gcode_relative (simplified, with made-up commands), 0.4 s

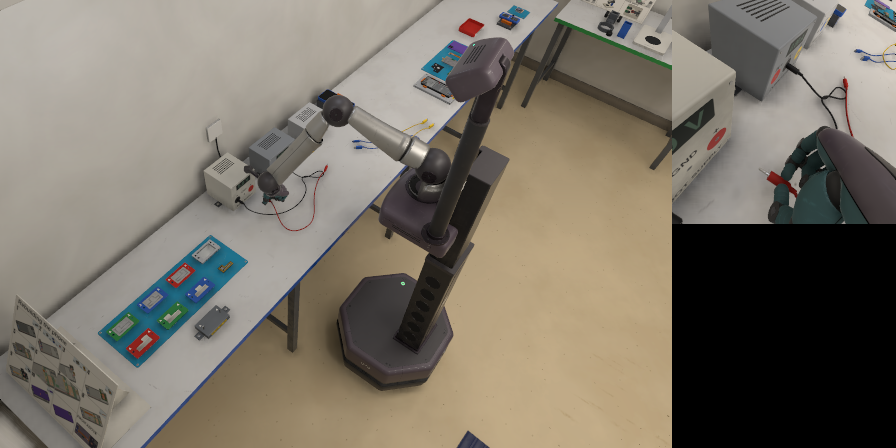R 579 213 39, 20 20 -96, 8 -98 -19, 0, tips 19 35 107, 19 56 108, 6 45 63, -10 43 56, -22 42 51. Base. Camera -284 1195 1612, 30 -53 -79, -81 -58 8

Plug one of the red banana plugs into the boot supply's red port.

G91 G1 X0.1 Y-1.9 Z0.0 A0.0 B0.0 C0.0 S0.3
